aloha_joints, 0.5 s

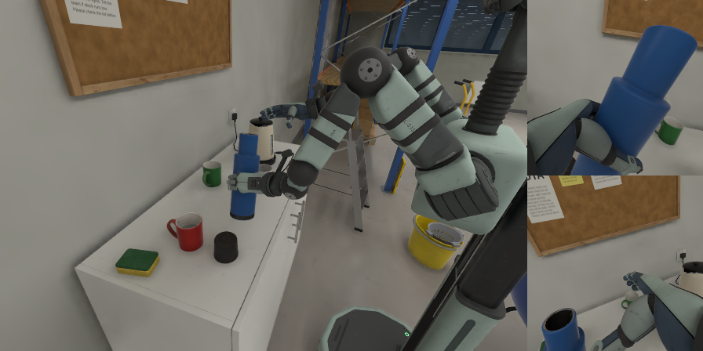R joints 134 6 64 99 36 25 53, 564 134 363, 33 83 -45, 93 -37 0, 81, tips 13 -31 89, 18 110 89, 3 111 91, -11 111 88. L joints 137 5 -26 122 -45 48 35, 570 265 212, 64 -58 -50, -70 -71 -8, 70, tips 11 3 104, 18 -82 106, 3 -77 107, -10 -78 103. Torso joints 775. Camera 174 779 589, 47 -74 -49, -83 -56 5
[2.389, 0.093, -0.450, 2.133, -0.783, 0.843, 0.617, 0.87, 0.011, 0.003, 0.104, 0.018, -0.082, 0.106, 0.003, -0.077, 0.107, -0.010, -0.078, 0.103, 2.346, 0.098, 1.114, 1.731, 0.634, 0.428, 0.918, 1.00, 0.013, -0.031, 0.089, 0.018, 0.110, 0.089, 0.003, 0.111, 0.091, -0.011, 0.111, 0.088, 0.775]

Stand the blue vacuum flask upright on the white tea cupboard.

[2.132, 0.226, -0.305, 2.065, -1.172, 0.943, 0.302, 0.68, 0.013, -0.034, 0.103, 0.018, -0.065, 0.108, 0.003, -0.060, 0.104, -0.010, -0.068, 0.103, 2.347, 0.098, 1.114, 1.734, 0.635, 0.429, 0.919, 1.00, 0.013, -0.031, 0.089, 0.018, 0.111, 0.089, 0.003, 0.110, 0.092, -0.011, 0.111, 0.088, 0.775]
